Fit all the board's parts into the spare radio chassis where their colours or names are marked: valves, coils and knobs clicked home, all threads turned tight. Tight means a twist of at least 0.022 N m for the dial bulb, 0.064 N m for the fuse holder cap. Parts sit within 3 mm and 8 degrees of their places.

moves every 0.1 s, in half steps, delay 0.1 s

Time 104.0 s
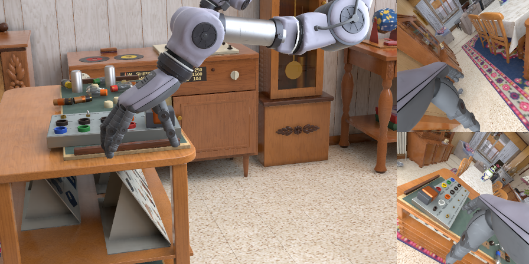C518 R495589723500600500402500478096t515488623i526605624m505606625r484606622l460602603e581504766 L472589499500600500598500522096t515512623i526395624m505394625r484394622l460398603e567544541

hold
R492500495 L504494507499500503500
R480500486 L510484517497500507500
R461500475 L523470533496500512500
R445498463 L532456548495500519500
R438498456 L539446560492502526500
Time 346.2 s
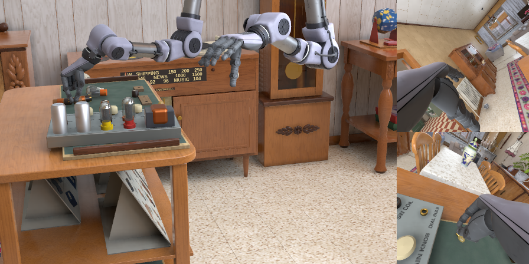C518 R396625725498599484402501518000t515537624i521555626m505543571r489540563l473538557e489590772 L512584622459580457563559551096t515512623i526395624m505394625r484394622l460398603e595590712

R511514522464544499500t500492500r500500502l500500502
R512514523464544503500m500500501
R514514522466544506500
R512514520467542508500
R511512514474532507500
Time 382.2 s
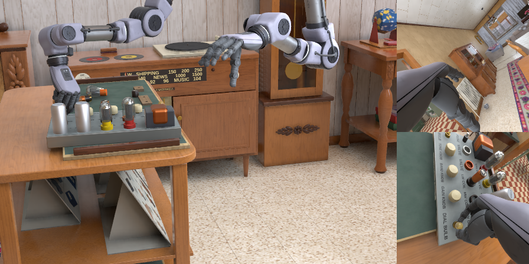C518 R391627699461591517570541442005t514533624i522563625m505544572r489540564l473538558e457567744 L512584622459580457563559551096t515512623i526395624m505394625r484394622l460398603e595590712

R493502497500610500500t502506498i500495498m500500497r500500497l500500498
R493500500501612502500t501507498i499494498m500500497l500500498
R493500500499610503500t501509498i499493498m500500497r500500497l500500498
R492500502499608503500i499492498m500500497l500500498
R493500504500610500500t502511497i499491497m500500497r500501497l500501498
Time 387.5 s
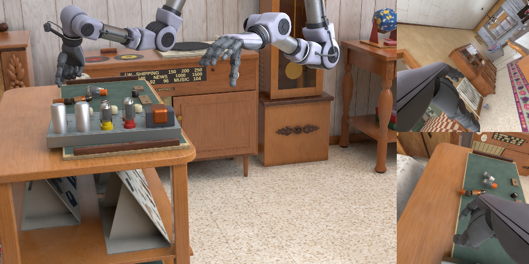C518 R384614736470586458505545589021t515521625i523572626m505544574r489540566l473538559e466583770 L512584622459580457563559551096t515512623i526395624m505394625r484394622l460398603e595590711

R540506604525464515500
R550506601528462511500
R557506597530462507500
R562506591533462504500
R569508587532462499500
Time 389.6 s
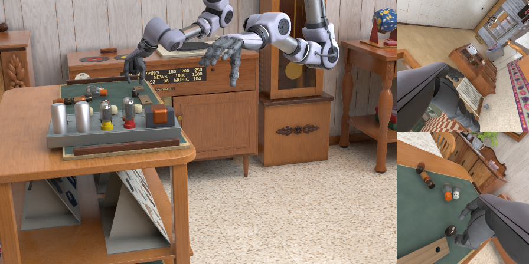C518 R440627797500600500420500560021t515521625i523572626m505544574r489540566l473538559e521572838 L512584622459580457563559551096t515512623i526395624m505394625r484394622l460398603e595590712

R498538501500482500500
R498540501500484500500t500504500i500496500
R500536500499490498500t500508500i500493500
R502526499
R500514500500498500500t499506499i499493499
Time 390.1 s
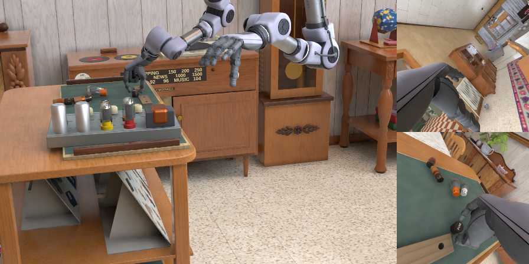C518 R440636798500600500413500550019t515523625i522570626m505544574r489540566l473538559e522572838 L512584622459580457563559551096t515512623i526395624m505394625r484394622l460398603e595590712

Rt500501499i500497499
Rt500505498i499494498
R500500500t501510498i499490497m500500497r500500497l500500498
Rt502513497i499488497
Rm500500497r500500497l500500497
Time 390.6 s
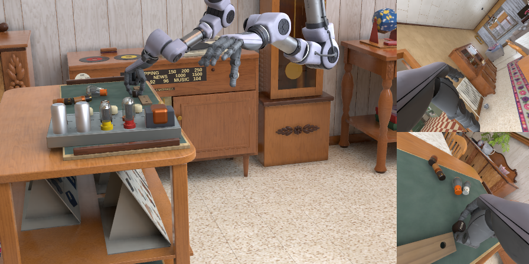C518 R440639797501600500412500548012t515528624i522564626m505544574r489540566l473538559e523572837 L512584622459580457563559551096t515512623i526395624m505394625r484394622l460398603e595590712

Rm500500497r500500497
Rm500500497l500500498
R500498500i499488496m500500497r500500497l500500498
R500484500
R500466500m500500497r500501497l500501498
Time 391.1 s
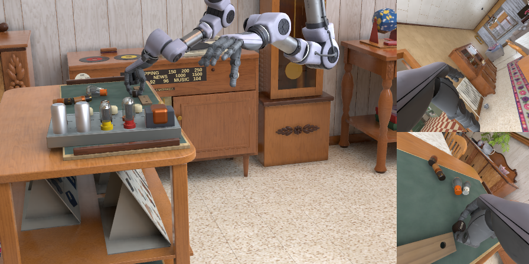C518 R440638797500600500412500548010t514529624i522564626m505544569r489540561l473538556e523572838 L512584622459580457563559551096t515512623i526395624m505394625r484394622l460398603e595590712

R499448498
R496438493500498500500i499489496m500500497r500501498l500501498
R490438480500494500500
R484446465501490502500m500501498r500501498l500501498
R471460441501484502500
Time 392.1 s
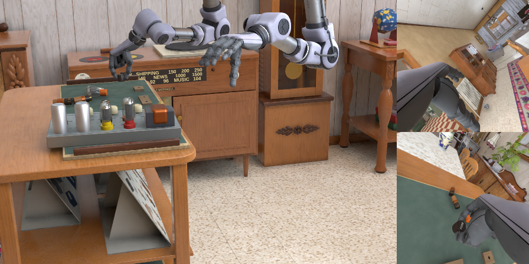C518 R430618776498600500405498530011t514528624i522564625m505545563r488542556l472540551e516585817 L512584622459580457563559551096t515512623i526395624m505394625r484394622l460398603e595591712

R452490398498472504500
R451490396499472505500
R453492400499474505500
R453492400498474504500
R451492401498472504500
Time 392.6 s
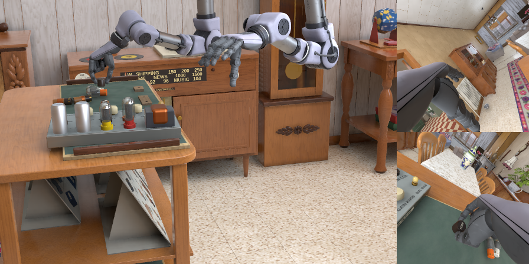C518 R416616748494600500400494504011t514528624i522564625m505545563r488542556l472540551e507592788 L512584622459580457563559551096t515512623i526395624m505394625r484394622l460398603e595590712

R451492401498472504500t504512497m500500499r500501500
R452492398498472504500
R454492402498474504500
R456492409498476504500
R462492422497478502500
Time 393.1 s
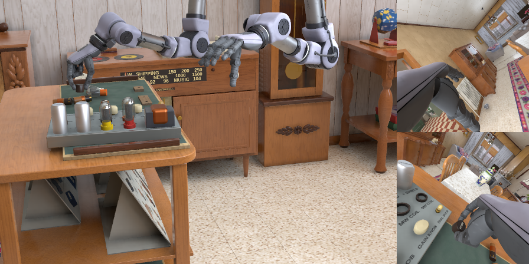C518 R402613721492600497403491479011t516528624i522564625m505545563r488543556l472540551e494590768 L512584622459580457563559551096t515512623i526395624m505394625r484394622l460398603e595590712

R471496445497484502500
R482498467497490502500
R492500484
hold
hold
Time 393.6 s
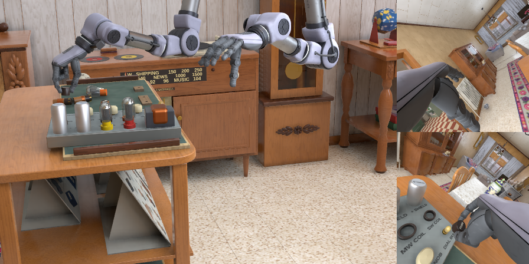C518 R394612704491599494407489464011t516528624i522564625m505545562r488543556l472540551e486587760 L512584622459580457563559551096t515512623i526395624m505394625r484394622l460398603e595590712

hold
hold
Rt501512497
B499508495
B497522486
B496537477
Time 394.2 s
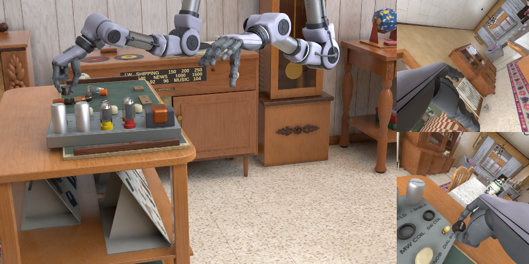C518 R395612705490599493407489465011t515528624i522564625m505545562r488543556l472540551e487587760 L512584622458580458563559550096t515512623i526395624m505394625r484394622l460398603e596590711

B495548471
B494554467
B494556465
B494553467
B495544473
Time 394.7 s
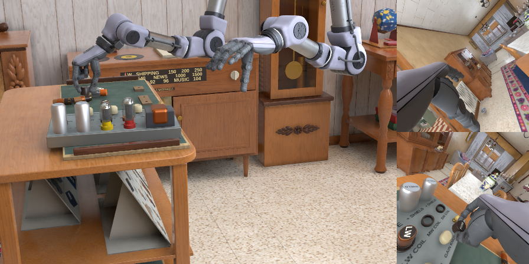C518 R411612704490599494403489476011t515528624i522564625m505545562r488543556l472540551e507587749 L517584608454580463569559542096t515512623i526395624m505394625r484394622l460398603e610590688

B497531480
B499515490
B499508495
B495514491
B491529481
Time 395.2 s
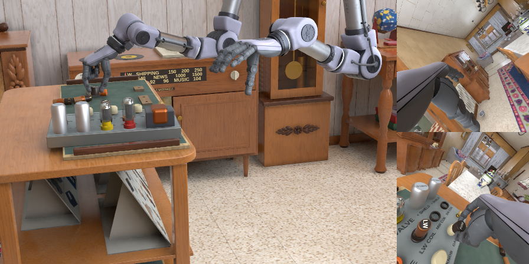C518 R418612704489599495402489482011t515528624i522564625m505545562r488543556l472540551e519587741 L519584601451580465571559538096t515512623i526395624m505394625r484394622l460398603e617590674

B487543473
B485552468
B484555466
B485553467
B487546471
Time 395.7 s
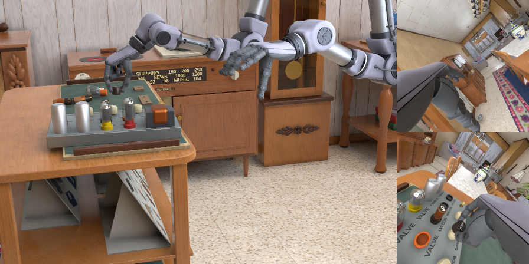C518 R437612703489599496401489492011t515528624i522564625m505545562r488543556l472540551e538587731 L526584590448580471575559530096t515512623i526395624m505394625r484394622l460398603e629591655

B489535477
B494520487
B497508495
B495510493
B488522484
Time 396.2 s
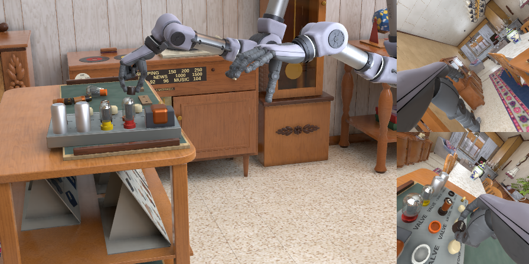C518 R446612702489599497401489499011t515528624i522564625m505545562r488543556l472540551e552587722 L528584585446580474576559526096t515512623i526395624m505394625r484394622l460398603e637590639

B481536475
B475546468
B473550466
B474550466
B477544469
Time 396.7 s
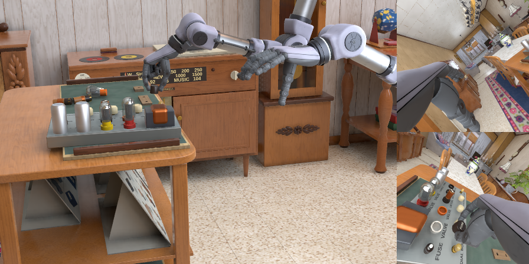C518 R467612703489599498401489509011t515528624i522564625m505545562r488543556l472540551e572587713 L536584577444580480579559518096t515512623i526395624m505394625r484394622l460398603e649591623

B482535475
B489521485
hold
hold
B500500500
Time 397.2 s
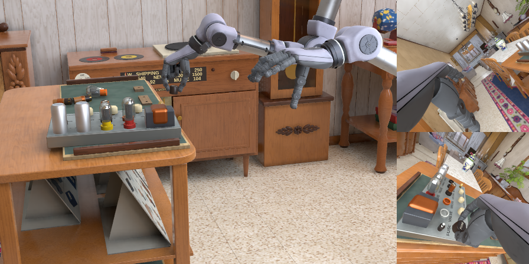C518 R479612702488599499402489515011t515528624i522564625m505545562r488543556l472540551e587587704 L540584572443580483580559512096t515512623i526395624m505394625r484394622l460398603e657590608

R495506491501502497500
R491514482500506493500
R479516478501510490500
R475516475503510489500
R483516475503508489500
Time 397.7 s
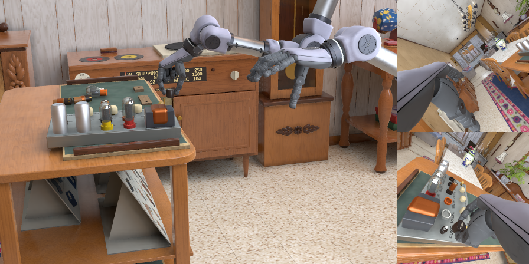C518 R477614699493600500402493519011t515528624i522564625m505545562r488543556l472540551e583585701 L540584572443580483580559513096t515512623i526395624m505394625r484394622l460398603e657590608

R489512481502506492500
R493506493
hold
hold
hold
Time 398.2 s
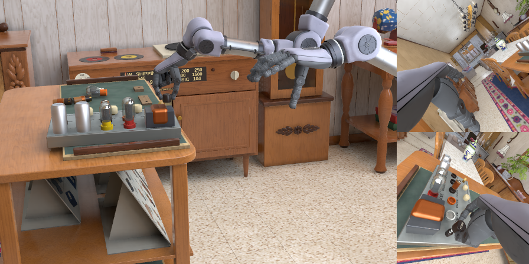C518 R474617696499600501403499524011t515528624i522564625m505545562r488543556l472540551e578582697 L540584572443580483580559512096t515512623i526395624m505394625r484394622l460398603e657590608

R500510500
R499520498
R502526499
R502524499
R502520499
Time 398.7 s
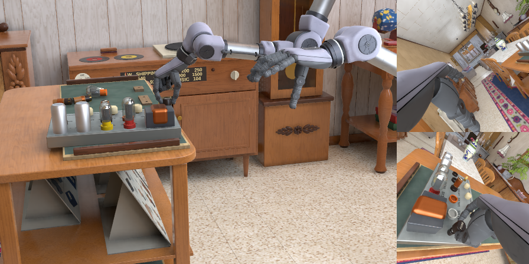C518 R474621695499600501403499524011t515528624i522564625m505545562r488543556l472540551e579582698 L540584572443580483580559512096t515512623i526395624m505394625r484394622l460398603e657590608

R500516500
R500510500
Rt503512497i499489497
hold
hold
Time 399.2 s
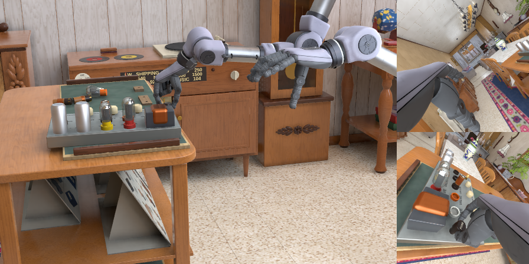C518 R474624695499600501403499524011t515528624i522564625m505545562r488543556l472540551e579583698 L540584572443580483580559512096t515512623i526395624m505394625r484394622l460398603e657590608

R500508500
R500514500
R500510500
hold
hold
R502504499500512500500
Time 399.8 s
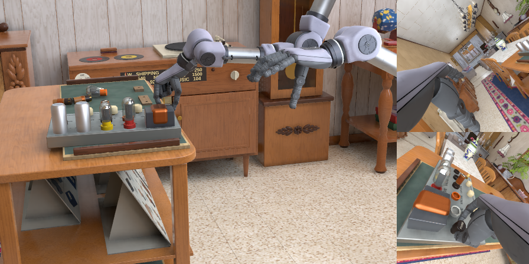C518 R474625695499600501403498524011t516528624i522564626m505545562r488543556l472540551e579583698 L540584572443580483580559512096t515512623i526395624m505394625r484394622l460398603e657590608

R502504499500524500500
R502504499500536500500
R502504499500546500500
R502504499500554500500
R502504499500556500500
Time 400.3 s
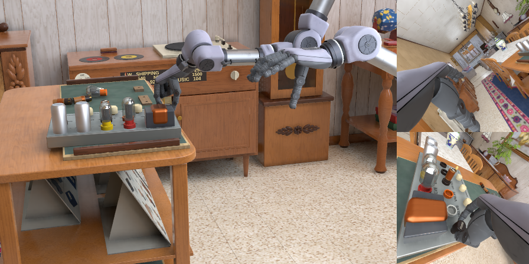C518 R474625695499600501414499552011t515528624i522564626m505545562r488543556l472540551e577581695 L540584572443580483580559512096t515512623i526395624m505394625r484394622l460398603e657590608

R502504499500554500500
R502504499502552499500
R502504499502542499500
R502504499500528500500
R500504500500516500500
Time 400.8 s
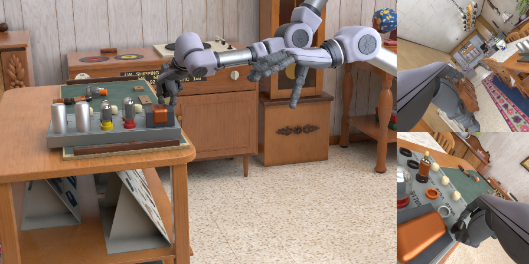C518 R475625695499600502445498583011t515528624i522564626m505545562r488543556l472540551e570575690 L540584572443580483580559512096t515512623i526395624m505394625r484394622l460398603e657590608

R500504500
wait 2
R500502500t502506499i500494499
R499500498t500501500i500499500
Rt500499500i500501500
hold
Rt500499500i500501500
R500498500i500501500
R500482500t501495500i501505500m500500501
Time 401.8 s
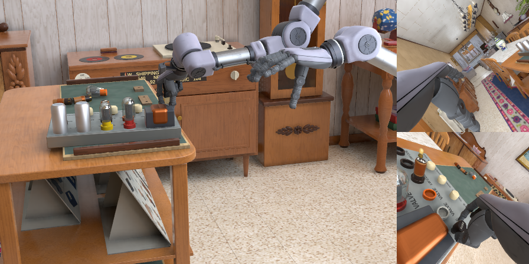C518 R475625695500600502449498586014t514527624i522566626m505545562r488543556l472540551e568573689 L540584572443580483580559512096t515512623i526395624m505394625r484394622l460398603e657590608

R500462500499498498500t501499500i500501500m500499503r500499503l500499502
R498444501496494493500t500497500i500503500m500499505r500498505l500499504
R497434502492488486500t500498500i500502500m500500506r500499505l500499504
R496444505485480479500m500500506r500499505l500499505
R496464505481472472500m500500506r500499505l500499504
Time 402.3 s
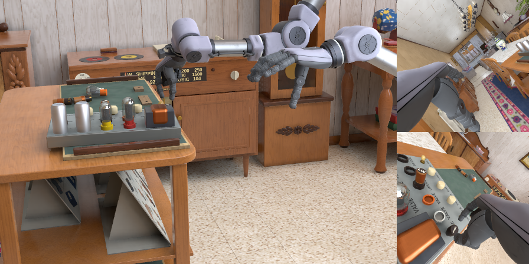C518 R475614695505600498444504583018t515523624i522569626m505544567r488541560l473539555e567572689 L540584572443580483580559512096t515512623i526395624m505394625r484394622l460398603e657590608

R496502505479468473500m500499505r500499504
R495534503480470479500r500499503l500500502
R499544503483478484500
R498532501489486490500l500500501
R497518499
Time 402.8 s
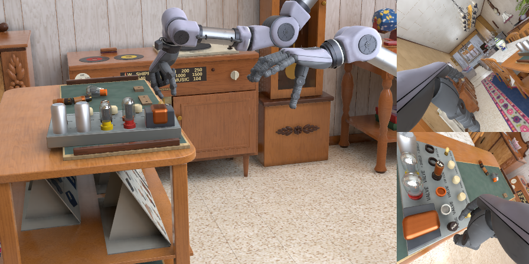C518 R475615695526595486430529565020t515522624i523571626m505543574r489540565l473538559e560570696 L540584572443580484580559512096t515512623i526395624m505394625r484394622l460398603e657590608

R498506501
R501500502500500500500
hold
R500502500
R500512500
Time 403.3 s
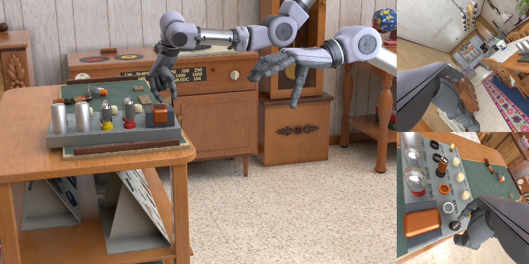C518 R475618695530594484428533561020t515522624i523571626m505543574r489540566l473538559e559570697 L540584572443580483580559512096t515512623i526395624m505394625r484394622l460398603e657590608

R500520500
R500526500500498500500
R500526500t500502500i500497500
R500524500t500506500i499494500
R500518500i499494500
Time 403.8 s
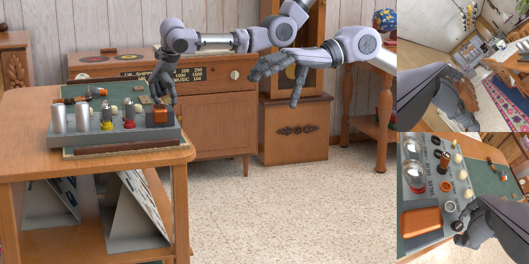C518 R475623695530594484427533560020t515522624i523570626m505543574r489540566l473538559e559570697 L540584572443580483580559512096t515512623i526395624m505394625r484394622l460398603e657590608

R500508500t500505500i500499500
R502504499t501502499i500496499
Rt501507498i499493498m500500499r500500499l500500499
R502502499500504500500t501510497i499488496m500500497r500500497l500500497
R502502499500520500500t501512497i499487496
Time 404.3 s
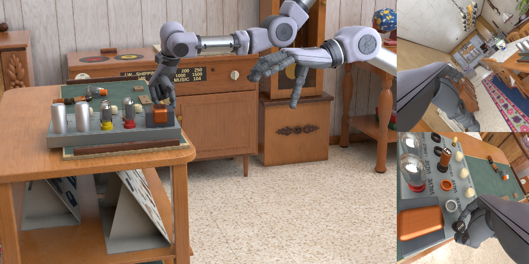C518 R474625696530594484427533560014t515526624i522567626m505543574r489540566l473538559e559570697 L540584572443580483580559512096t515512623i526395624m505394625r484394622l460398603e657590608

R504502500499540498500m500500497r500500497
R506502499499568498500t503511498m500500497r500500497l500500498
R506502499500592500500m500500497l500500498
R508500498500604500500m500500497r500500497l500500498
R508500498499602498500m500500497r500501497l500500498
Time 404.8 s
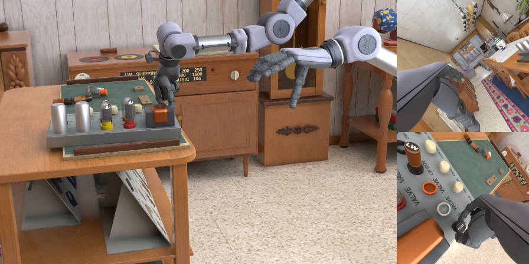C518 R475626695519594472465533587012t513527624i522565625m505543569r489540561l473538555e556567696 L540584572443580483580559512096t515512623i526395624m505394625r484394622l460398603e657590608

R505500497499602498500
R504500495500604500500m500500497r500501498l500501498
R503500493500604500500
R503500493499598498500m500501498r500501498l500501498
R501500495499580498500
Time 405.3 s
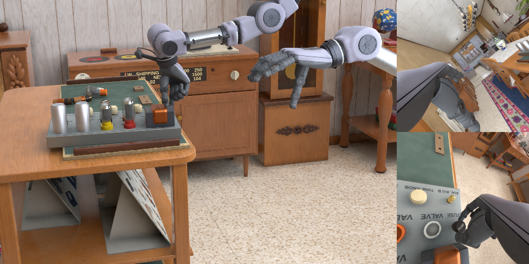C518 R475626695490594468545533583012t514527624i522565625m505543565r488541558l473538553e549558695 L540584572443580483580559513096t515512623i526395624m505394625r484394622l460398603e657590608

R500500496499556498500
R499500498498528501500t504511497m500501499r500501499l500501499
R498500501498508501500
hold
hold
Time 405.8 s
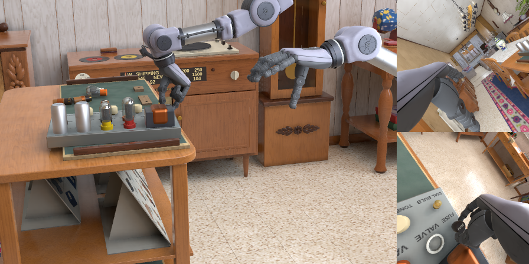C518 R476626694475594477581533548013t514527624i522565625m505545563r488543555l472540551e545554696 L540584572443580483580559513096t515512623i526395624m505394625r484394622l460398603e657590608

Rt502507498i499493498
Rt501503500i500498500
R497498502t500499500i500501500
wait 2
Rt500499500i500501500
Rt500497500i500502500
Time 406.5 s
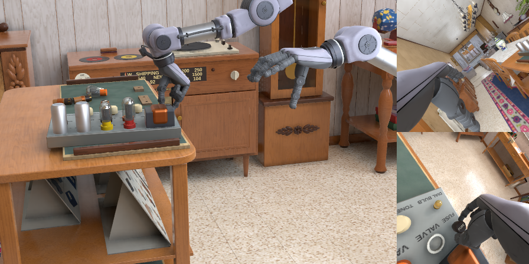C518 R475626694475594477581533548016t514525624i522567625m505545563r488543555l472540551e545553696 L540584572443580483580559512096t515512623i526395624m505394625r484394622l460398603e657590608

Rt501497500i500503500
hold
Rm500499503r500499503l500499502
Rm500499507r500498506l500499504
Rm500498507r500498508l500499504
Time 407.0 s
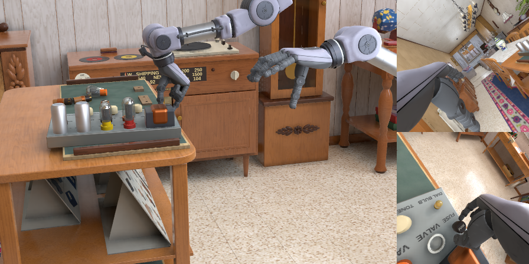C518 R475626694475594477581533548020t515522624i523570625m505545563r488543556l472540551e545553696 L540584572443580483580559512096t515512623i526395624m505394625r484394622l460398603e657590608

R502500499500498500500i500501500m500500507r500498506l500499505
R500500500500480500500m500500505r500499505l500499505
R498500501500456500500
R498500504500424500500
R496500505500402500500
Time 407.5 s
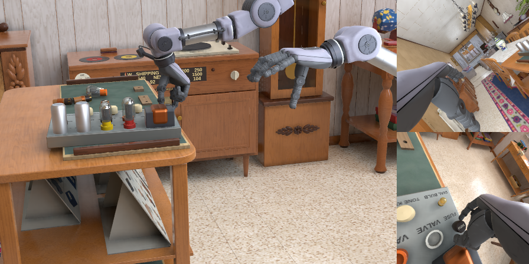C518 R475625694479594473572534561020t515522624i523571625m505543573r489540565l473538559e546554696 L540584572443580483580559512096t515512623i526395624m505394625r484394622l460398603e657590608

R496502505500390500500
R495502503500388500500
R494500501500390500500
R493500500501390502500
R495500499501388502500
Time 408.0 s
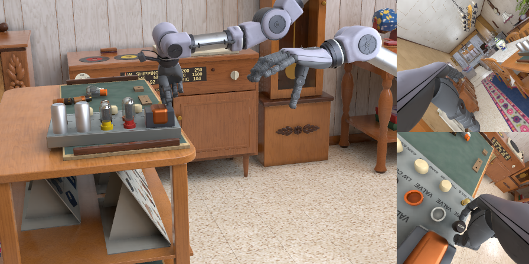C518 R475625695515594469479534592020t515522624i523571625m505543574r489540566l473538559e554564695 L540584572443580483580559512096t515512623i526395624m505394625r484394622l460398603e657590608

R496502498500388500500
R493502497500388500500
R493500497498388501500
R497500495498386501500
R499500494500394500500t500502500i500499500
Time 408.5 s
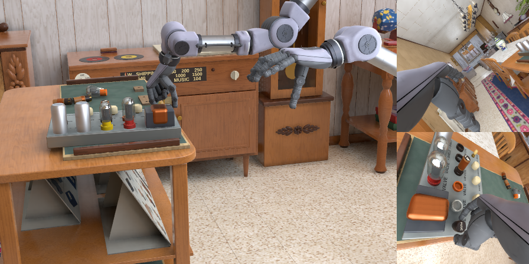C518 R474625695534594498410534527020t515522624i523571625m505543574r489540566l473538559e560571698 L540584572443580484580559512096t515512623i526395624m505394625r484394622l460398603e657590608

R497500495500414500500t500505500i499495500
R498500497498442501500
R499500498498470501500t500504500i499495500
Rt500504500i500499500
Rt500499500i500499500
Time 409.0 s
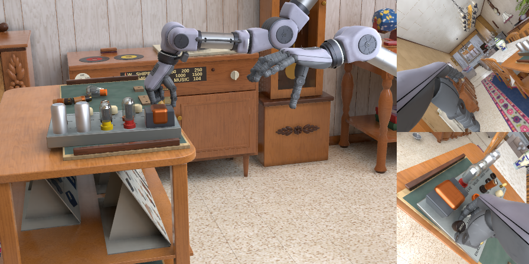C518 R473626695529594517410533472014t515526624i522567626m505543574r489540566l473538559e561572701 L540584572443580483580559512096t515512623i526395624m505394625r484394622l460398603e657590608

R503500501499504498500t501504499i500495499
R501500502500520500500t501508498i499490497m500500497r500500498l500500498
R502500503500544500500t501511497i499487496r500500497
R503500505500576500500m500500497l500500497
R503500505501598497500m500500497r500500497
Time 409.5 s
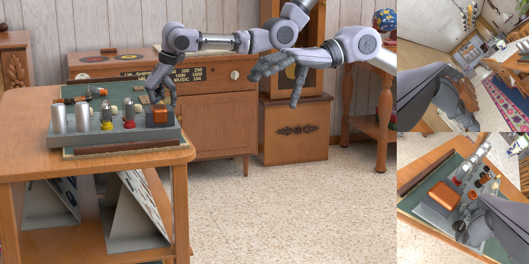C518 R474626695532594511406533487012t514528624i522566625m505544572r489540564l473538558e561572701 L540584572443580483580559512096t515512623i526395624m505394625r484394622l460398603e657590608

R506500506502610499500m500500497r500500497l500500498
R506500506502612499500m500500497l500500498
R507500503500612500500m500500497r500500497l500500498
R507500503500614500500
R507500500500610500500t502510498m500500497r500501497l500501498
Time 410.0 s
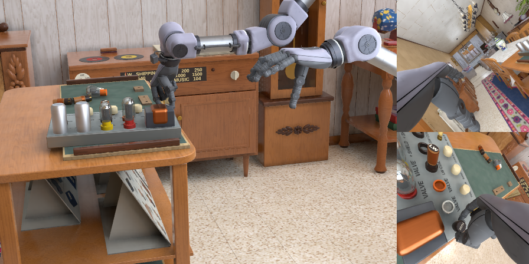C518 R475626695524594476447533578012t514528624i522566625m505544567r489540559l473538554e558569697 L540584572443580483580559512096t515512623i526395624m505394625r484394622l460398603e657590608

R507500500502610499500
R508500498499612498500
R507500496499612498500m500501498r500501499l500501498
R507500496500612500500
R504500495500608500500
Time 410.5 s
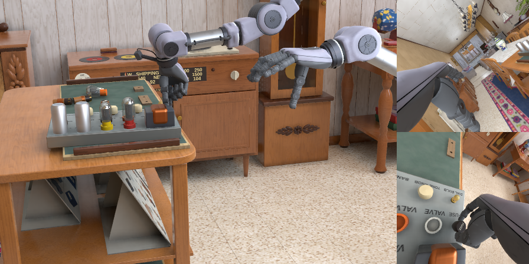C518 R475626695495594466532534589012t514528624i522566625m505544564r488541557l473539552e550560695 L540584572443580483580559513096t515512623i526395624m505394625r484394622l460398603e657590608

R502500496499586498500r500501499l500501499
R502498496499562498500
R501500497500532500500
R500500500
hold
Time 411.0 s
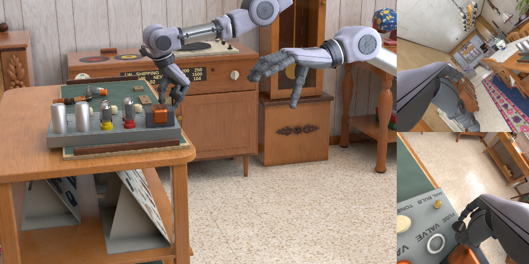C518 R475626694475594478581533548013t514527624i522566625m505545563r488542556l472540550e545553696 L540584572443580483580559512096t515512623i526395624m505394625r484394622l460398603e657590608

hold
Rt501506499i499495499
Rt500501500i500501500
R500502500t500499500
R500502500
Rt500499500i500501500
Rt500499500
Rt500497500i500503500
hold
Rm500499502r500499502l500499502
Rt501499500m500499506r500499505l501498505
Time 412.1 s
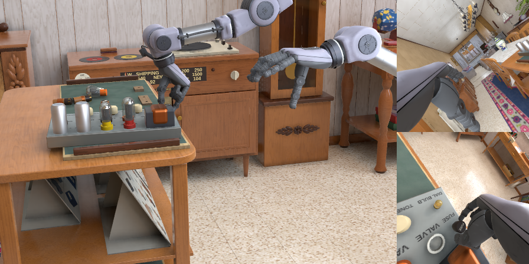C518 R475626694475594477581534548019t514523624i522569625m505545563r488542556l472540550e545553696 L540584572443580483580559512096t515512623i526395624m505394625r484394622l460398603e657590608

Rm500498507r500497506l501497506
Ri500501500m500499507r500498506l500498505
R500500500500490500500m500500506r500499505l500500504
R499500503500470500500m500501504r500500504l500500503
R498500504500440500500
